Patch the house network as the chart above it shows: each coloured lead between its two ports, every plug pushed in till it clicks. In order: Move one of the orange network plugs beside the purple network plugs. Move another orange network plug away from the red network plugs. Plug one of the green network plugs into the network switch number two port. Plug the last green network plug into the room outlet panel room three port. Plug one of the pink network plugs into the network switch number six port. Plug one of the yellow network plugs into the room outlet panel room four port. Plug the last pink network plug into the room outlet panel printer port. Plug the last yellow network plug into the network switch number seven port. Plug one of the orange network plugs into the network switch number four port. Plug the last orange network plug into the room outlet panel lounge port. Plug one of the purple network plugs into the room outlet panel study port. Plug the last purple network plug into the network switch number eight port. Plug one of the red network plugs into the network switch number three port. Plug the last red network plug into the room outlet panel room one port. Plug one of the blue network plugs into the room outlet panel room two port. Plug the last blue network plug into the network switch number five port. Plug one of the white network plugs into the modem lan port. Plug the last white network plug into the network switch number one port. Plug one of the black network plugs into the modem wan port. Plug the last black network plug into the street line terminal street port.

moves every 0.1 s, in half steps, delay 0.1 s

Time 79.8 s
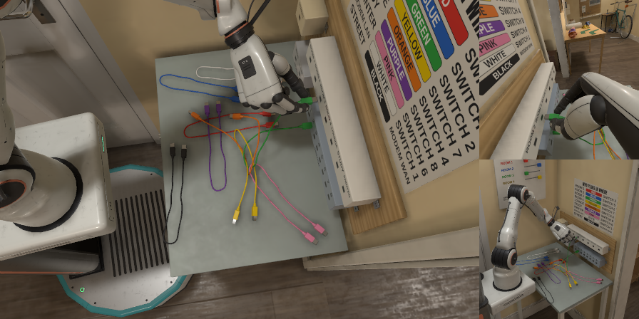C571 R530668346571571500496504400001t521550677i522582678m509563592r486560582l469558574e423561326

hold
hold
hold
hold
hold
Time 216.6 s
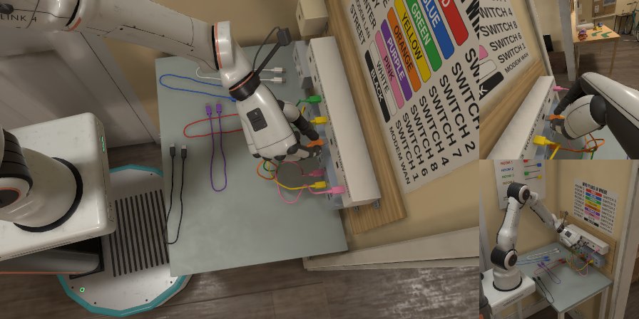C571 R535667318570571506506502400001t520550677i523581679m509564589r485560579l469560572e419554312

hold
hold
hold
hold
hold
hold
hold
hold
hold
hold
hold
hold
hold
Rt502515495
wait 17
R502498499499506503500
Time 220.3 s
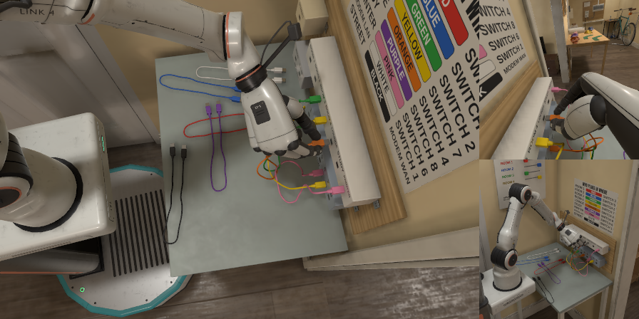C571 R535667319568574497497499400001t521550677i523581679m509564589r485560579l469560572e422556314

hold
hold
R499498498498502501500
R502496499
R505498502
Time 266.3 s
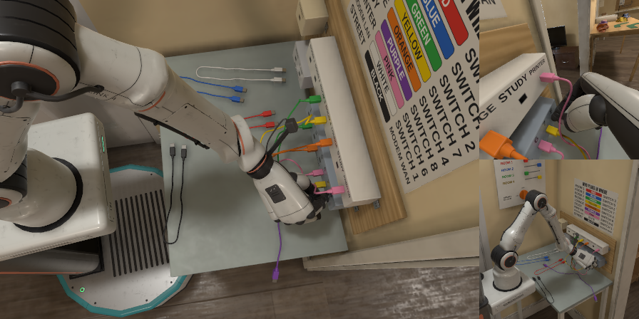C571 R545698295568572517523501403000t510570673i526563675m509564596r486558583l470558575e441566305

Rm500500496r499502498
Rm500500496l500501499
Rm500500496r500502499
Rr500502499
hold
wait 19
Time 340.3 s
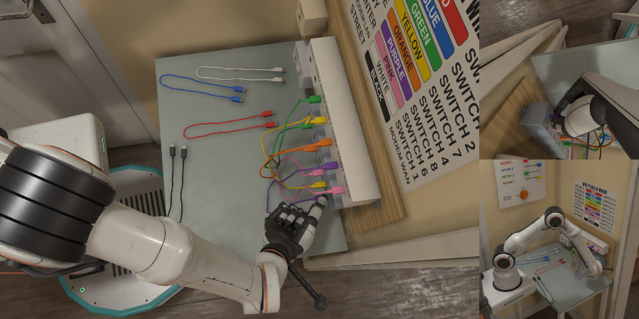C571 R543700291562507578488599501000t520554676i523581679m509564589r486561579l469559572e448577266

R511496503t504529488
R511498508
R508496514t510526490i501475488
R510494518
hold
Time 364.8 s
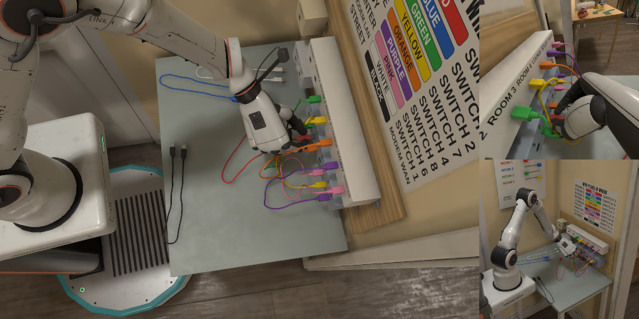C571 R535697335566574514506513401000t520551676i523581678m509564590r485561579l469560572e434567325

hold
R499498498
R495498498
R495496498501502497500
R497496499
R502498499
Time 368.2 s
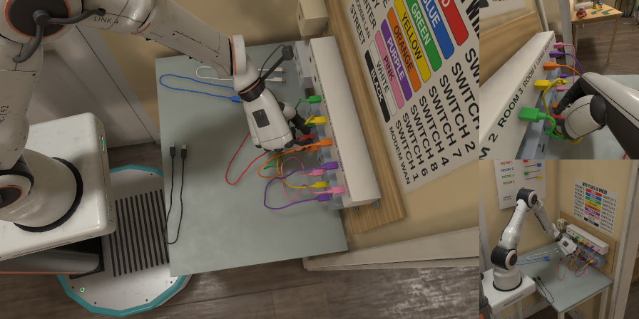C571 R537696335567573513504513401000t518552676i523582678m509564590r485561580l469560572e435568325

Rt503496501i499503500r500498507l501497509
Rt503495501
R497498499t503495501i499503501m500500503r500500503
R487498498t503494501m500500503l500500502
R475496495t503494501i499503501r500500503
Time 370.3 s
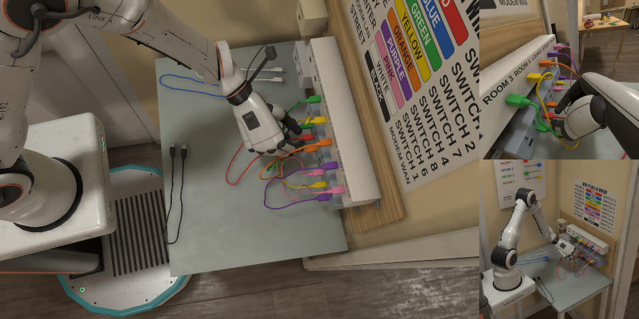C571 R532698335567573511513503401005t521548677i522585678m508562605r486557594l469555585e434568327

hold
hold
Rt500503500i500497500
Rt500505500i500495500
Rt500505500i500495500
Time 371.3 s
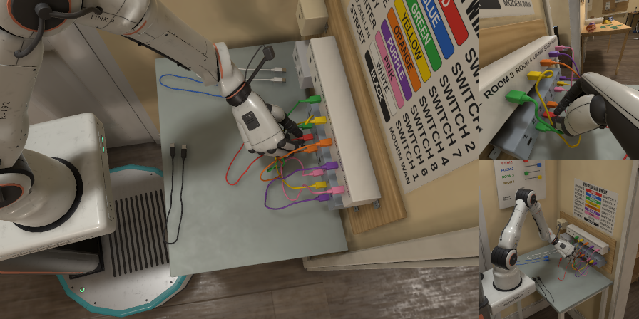C571 R532699335567573510514500401000t521554677i523580678m508562606r486557594l469555585e434569328

Rt501509497i502489497m501500495r500500496l501501496
Rt501510498i502489497m500500495r500500496
Rt501511497i502489496m500500496r500501496l500500497
Rt501512497i502488496m500500496l500501497
R500498500t501513496i502487496m500500497r500501497l500501497
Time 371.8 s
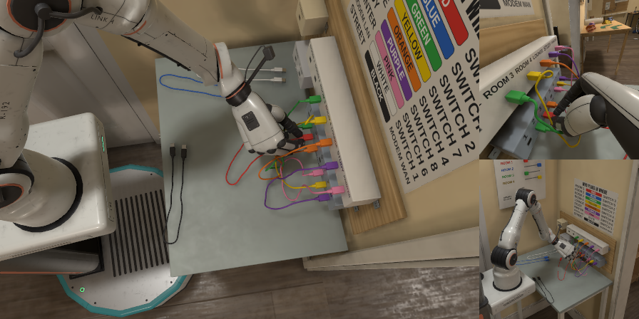C571 R532699335567573510514500401000t522555677i523579678m509562598r486558588l470556580e434569328

Ri502486495m500500497r500501497
Rt501514495i503484494l500500498
R503498501t501516495i503483494m500501498r500501498
R507498501
R513498502t501518494i503481493m500500498r500501498l501501498
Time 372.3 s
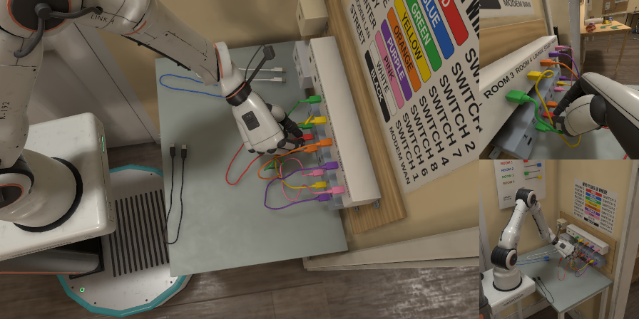C571 R532698335567573510514500401000t522556677i523579678m509563595r486559584l469557576e434569328

R515498503
R519498506t503519493i504479492m500500498r499501498
R522498506
R519500506t503521492i504477491m500501497r499501498l500501499
hold
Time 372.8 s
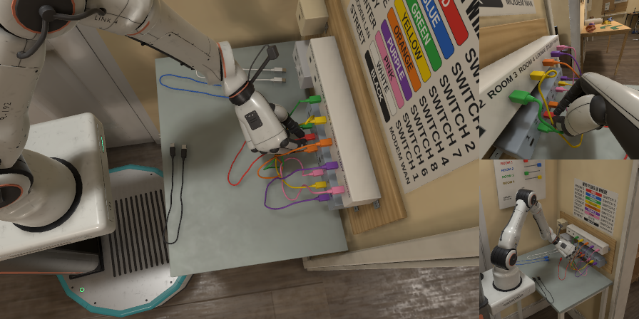C571 R534699335567574510514500401000t521557676i523579679m509563592r486560582l469558575e435570328

Rt503522492i504476491r500501498l500501498
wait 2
R505498502t503520493i504478492m500500499r500501499
R497500499t503519493i504479492
R496500497t502513495i502485494m500499502r500499502l501499502
Rt501501499i500497498m500498509r500495505l501498504
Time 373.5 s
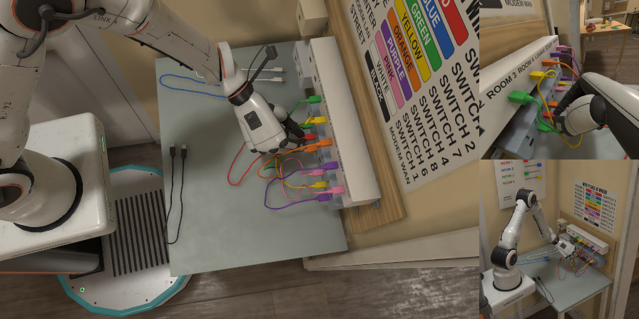C571 R533699335568573510514500401000t521556677i523578679m509564590r486561580l469560572e435570328

Rt500493500i499506499m499500510r500497512l501497510
Rt500492500i499507500m499499507r500498510l501497509
Rt500492500i499507500m500500503r500500507
Rt500494500m500500503r500500503
Ri500501500m500500503r500500502l500500502
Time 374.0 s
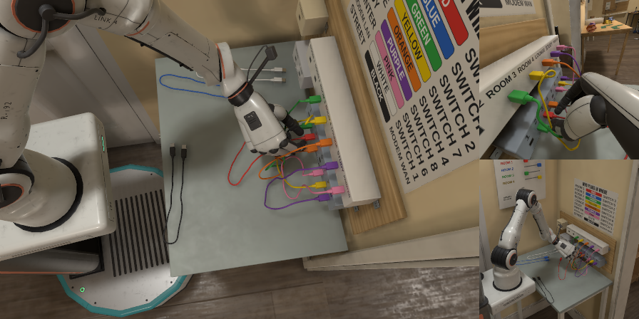C571 R533699335567573510514500401005t521548676i522585678m509562601r486557592l470555583e435569328

Rt500496501m500500503
Rm500500502r500500501
Rm500500502r500500501
Rt500497501
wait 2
R492488498
R484476495
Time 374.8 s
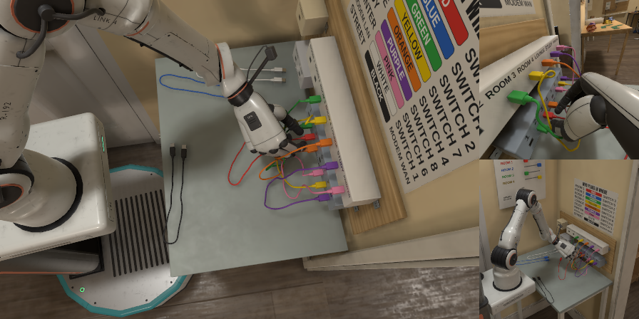C571 R533699335567573510515500401005t521548676i522585678m509562605r486557594l469555585e435569328

R467458490t500498501
R453446489500498500500t500499500i499502500
R431440503501492502500t500500499
R413444524503482501500t500501499
R404458545502472499500i500501500r500500499
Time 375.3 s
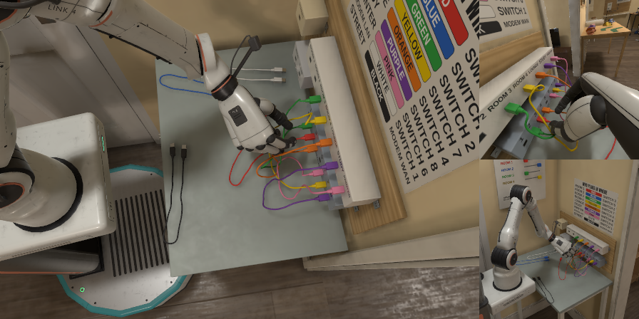C571 R522687335567573513518501402008t521545677i522586678m509562605r486557594l469555585e423559322

R406478562502462499500m500499500
R435512569501454497500
R467542568498448496500
R499570562499450498500
R528586551500456500500
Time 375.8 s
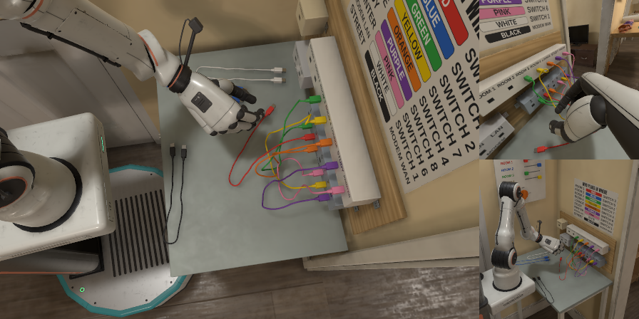C571 R503686352560572535551499414008t521546676i522587678m509562605r486557594l469555585e410553320

R542602536503462505500
R544606526504470507500
R536596519503482505500
R523576517502492504500
R513552511
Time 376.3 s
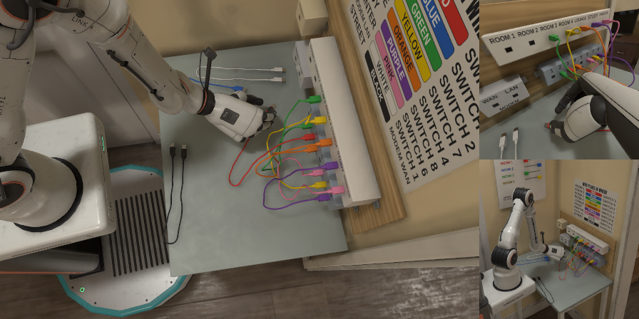C571 R512711364545573552575501434008t521546676i522587678m509562605r486557594l469555585e432569331

R507528505
R503510501
hold
hold
R504498503500494500500
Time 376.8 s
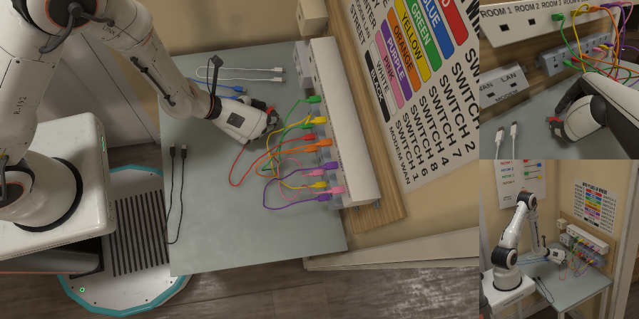C571 R514719366544573553576502434008t521546676i522587678m509562605r486557594l469555585e437576335

R507500505500490500500
R506508503500492500500
R502514499
R499516498
R499512498
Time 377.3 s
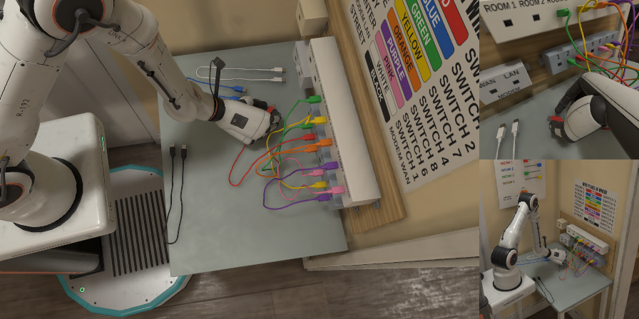C571 R515721367541573555579502439008t521546676i522587678m509562605r486557594l469555585e440578334

R499508498
R496506497
hold
hold
R499500498t500501500i500499500
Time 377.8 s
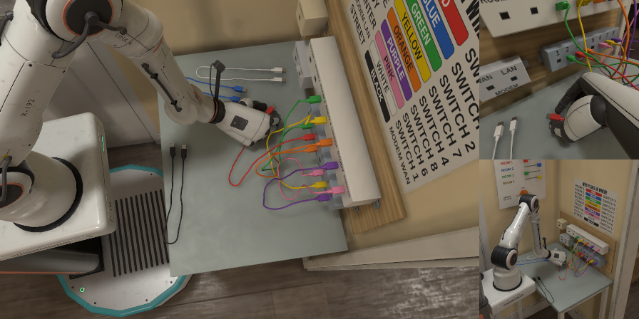C571 R515724367541573555579502438007t522546676i522587678m509562605r486557594l469555585e441580335

Rt500504500i500496500
hold
Rt499504500i500496500
Rt499503500i500496500
Rt499500500i500499500
Rt500504499i501496499m500500498r500500498l501500498
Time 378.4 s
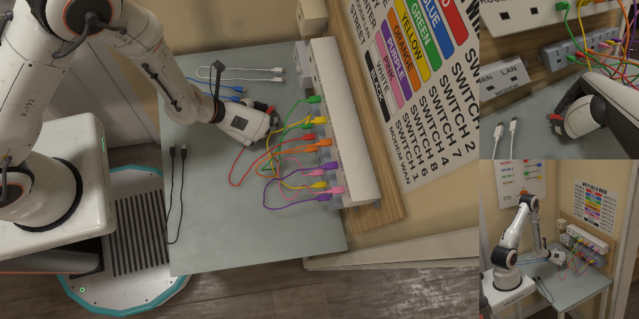C571 R515723367541573555579502438002t522549677i522583679m509562605r486557594l469555585e441580335

Rt500508497i501492497m500499495r500500496l501501496
Rr500500496
R499502498t500509498i501492498m500500495r500500496l501501496
Rm500500495r500500496l501501496
Rt500508498r500501496
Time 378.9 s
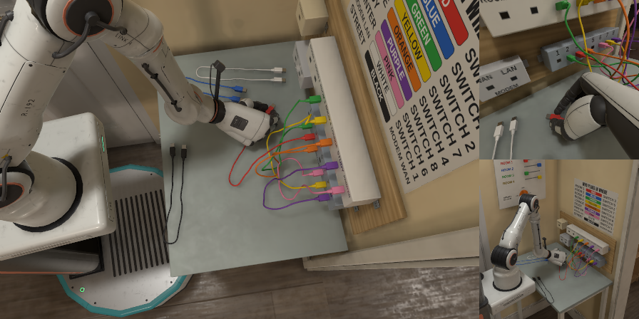C571 R515724367541573555579502438000t522550676i523581678m509561599r486557589l470557580e441580335

Rm500500496r500501496l500501497
Rm500500496r500501496l500501497
hold
Rt500510497i501491497m500500496r499501496l500501497
R499496498t500512496i501490496m500501496l500501497
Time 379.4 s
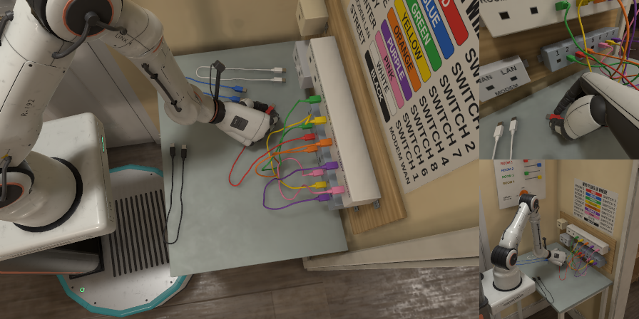C571 R515724367541573555579502438000t522550676i523581678m509562594r486558583l470558575e441580335

R497488499501502502500i502489496r499502498
R496470502500508500500t500510497i501491497m500502498r500502499
R494454506500514500500t501506499i501495499r500502499l500500499
R492438511499524498500m500501500l501500500
R492428514499532498500t501508498i501493498
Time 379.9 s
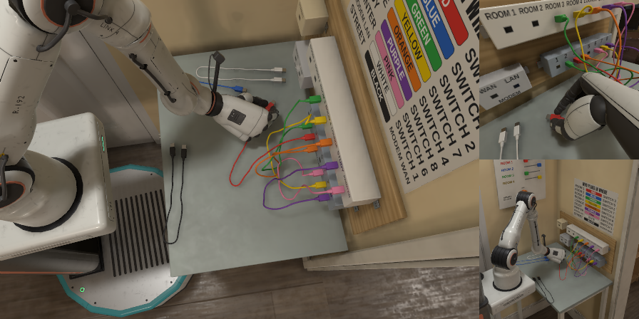C571 R515717368545573552574503432002t521550676i523582678m510564589r486560580l469559572e437575335

R490420515499536498500t501509497i501491497
R491420512498536501500t501510497i501490496
R492418511498538501500t502511497i502489496m500500499
R495412512499540498500i502489496l500500499
R497410511499540498500r500501499
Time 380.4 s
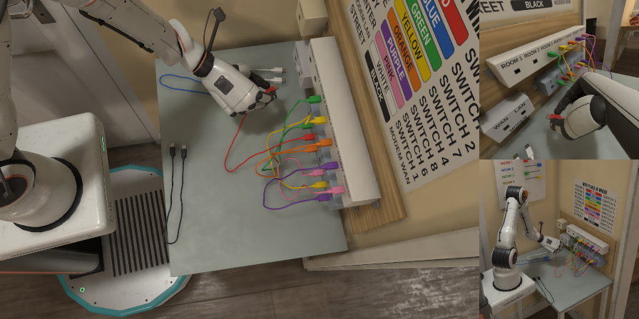C571 R513695370560573533547502412001t521551676i523582678m510564589r486560580l469559572e421565335

R503402510500542500500
R512402509500540500500
R531414511498532501500
R546432509498522501500
R551456506
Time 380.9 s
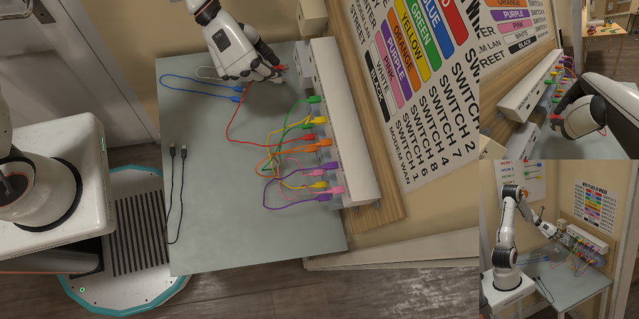C571 R517671372567573512515502401001t522550676i523581678m510564589r486561579l469559572e416562334

R545478503499504498500
R531490503
R519494501501500497500i501491498l500500501
Rt502510497i501492498
Rt502506499i500495499
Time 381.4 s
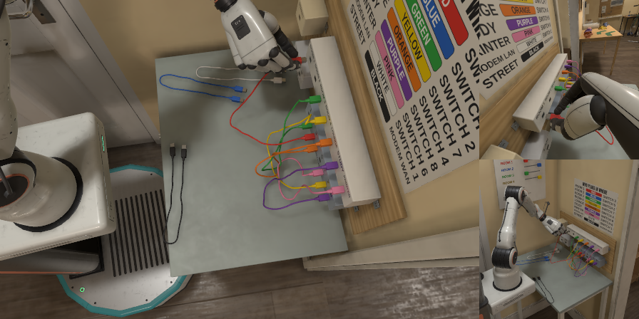C571 R527667373568573509512501401001t522551676i523582678m510564589r486561579l468559572e420564335

Rt502504499i500495499m500500502r499500501l501500501
R499498498r499499502l501499502
Ri501495498m500499503r500499502
hold
hold
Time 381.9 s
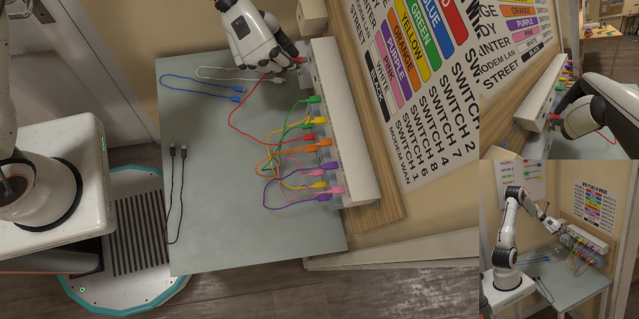C571 R527667373568573509512501401002t523550677i522582678m510563591r486560581l469558574e420564335

hold
hold
hold
hold
hold
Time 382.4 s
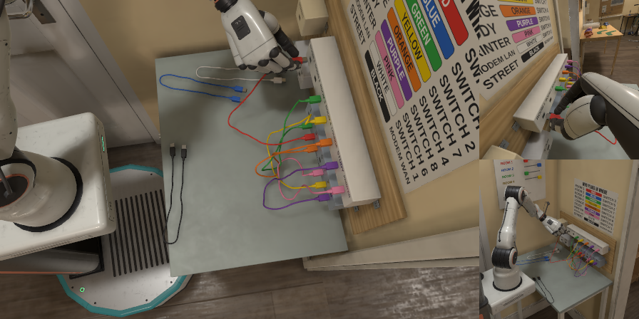C571 R527667373568573509512501401002t523550677i523582678m510563592r486560581l469558574e420564335

hold
hold
R504498495504496507500
R511496494507494512500
R512496496505496509500t500506498r500500501l501500501
R510498497l501500500
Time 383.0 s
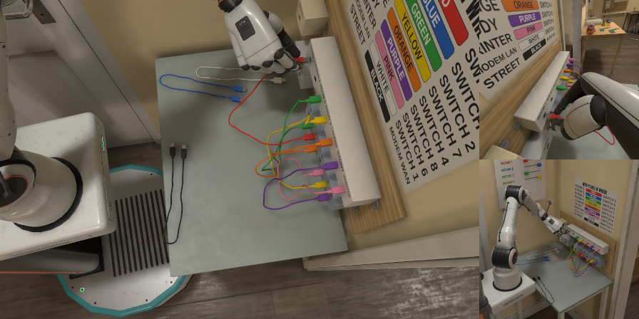C571 R528667373564576513515505401002t523550677i523582678m510563592r486560581l469558574e421563333

R506500499
R506498499l501500500
R504496498t501505499
Rt502506499
Rt502507498i501493498m499500499r499500499l500500499
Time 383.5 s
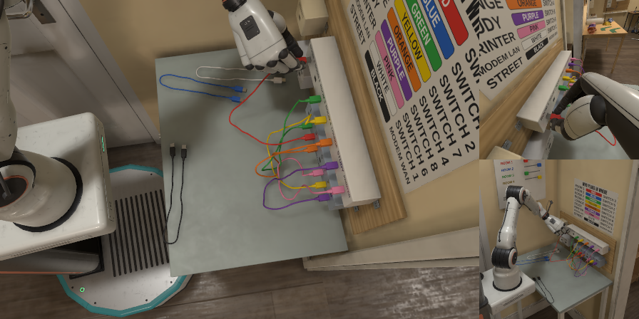C571 R530667373563577513515505401001t522550676i523582678m510563592r486560582l469558574e422564333

Rt502508498i501492498m499501498r499501498l500501499
Rt502510497i501491497l500501498
Rt502511497i501490497m500501498r500501498
R502498499502500499500t502515495i502486495
R504500498504500500500i502486495
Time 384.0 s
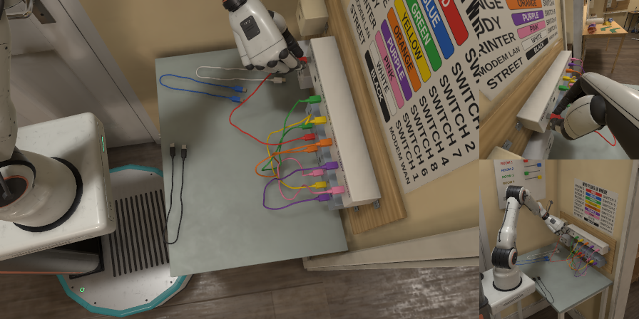C571 R530667373563576513515505401001t522551676i523582678m509564590r485561580l469559573e422564333

R506500499t503516495i503485495
R508500498503500501500
R509498500
hold
hold
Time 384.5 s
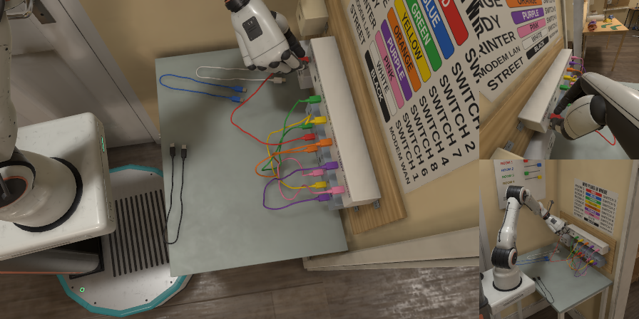C571 R531667374563576515515507401000t522552676i523582678m509564589r486561580l469559572e422564333

R504500498
hold
hold
hold
hold
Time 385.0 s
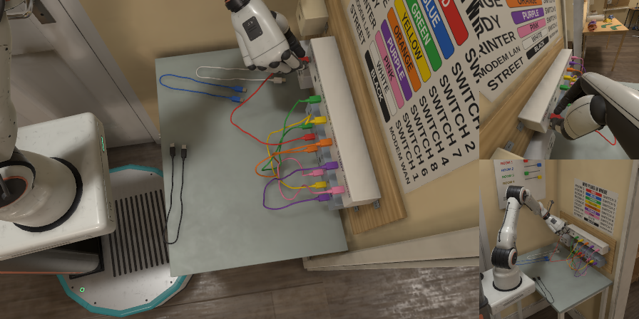C571 R531667373563576515515507401000t522552676i523582678m509564589r486561580l469559572e422564333

hold
R507500501t503518494i502482494
R510502501t504522492i503477491
R513504502t504523492
R514504501i504476491
R517504502
R518504504t503522492
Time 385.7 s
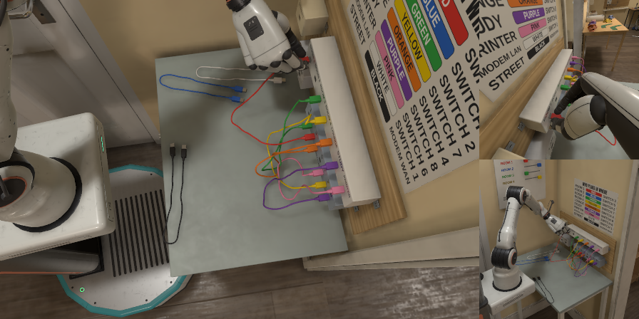C571 R532667374563576515515507401000t521553676i522582678m509564589r486561580l469559572e423565333

hold
R515506503
hold
hold
R504502500t504520493i504476491
R498498496t503514495i503483494
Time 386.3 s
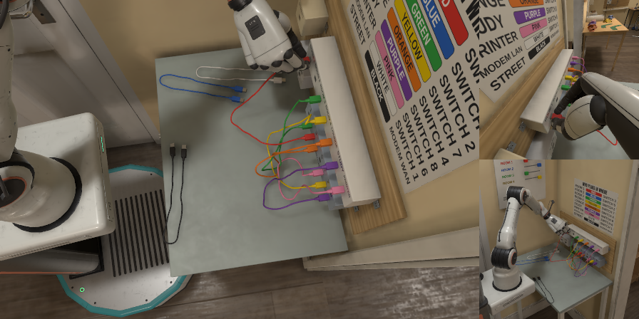C571 R532667374563577515515507401000t519553675i522583678m509564589r486561580l469559572e423565334

R498498496t501505499i501494499
Rt499500500i500501500
Rt500499500i500501500
Ri500501499
hold
